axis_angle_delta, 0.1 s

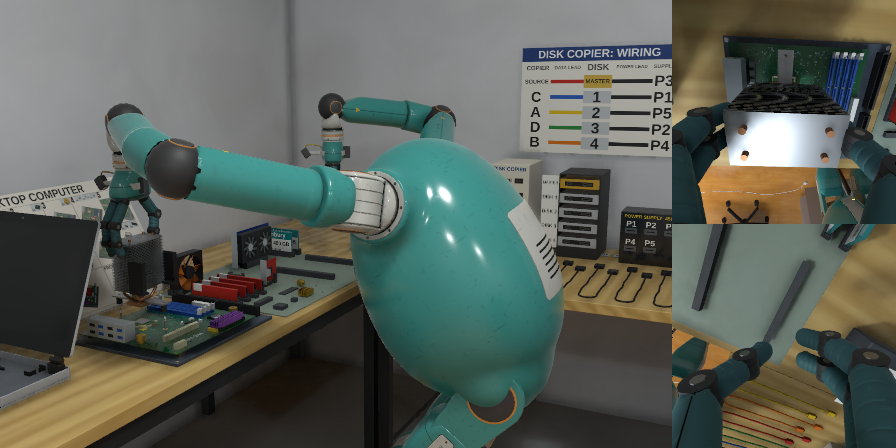R 385 -362 182, 0 0 -100, 43 -90 0, 20, tips 0 -19 146, 12 18 146, -12 18 147. L 520 296 182, 0 -2 -100, -10 -99 2, 85, tips 0 53 145, 12 -50 146, -12 -49 147. Base. Camera -416 1470 500, 39 -90 -19, -92 -40 -1

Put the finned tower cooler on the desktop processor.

right position: 0.0 0.0 0.0; gripper: 2.0; thumb: 0.0 0.0 0.0; index: 0.0 -0.1 0.1; middle: 0.0 0.0 0.0
left position: 0.0 0.0 -0.3; rotation: 0.97 0.18 0.19 0.1; gripper: 7.0; thumb: 0.0 -3.9 -0.7; index: 0.0 3.2 -0.4; middle: 0.0 3.2 -0.4
base: 0.0 0.0 0.0
